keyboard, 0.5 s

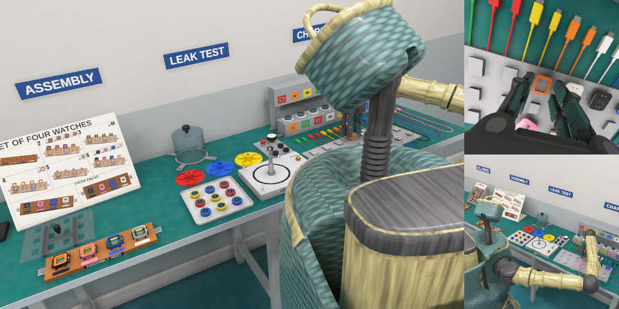R 432 631 1246, 0 100 1, 89 -1 46, 39. Base. Camera 1459, -5 49 87, 99 11 0

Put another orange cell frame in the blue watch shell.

> a1 f6
